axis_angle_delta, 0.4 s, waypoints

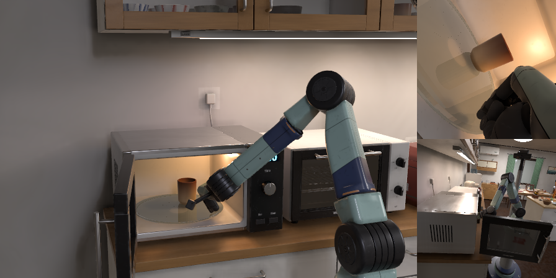R 239 -528 917, -31 -44 -84, 26 -89 37, 0, tips 21 44 80, 17 46 124, 6 43 74, -10 40 66, -23 38 60. Camera 668 911 1428, -28 -94 -18, -96 28 0

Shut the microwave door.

position: 0.0 0.0 2.1; thumb: 0.0 0.0 0.0; index: 0.0 0.1 0.0; middle: 0.0 0.0 0.0; ring: 0.0 0.0 0.1; little: 0.0 0.0 0.1
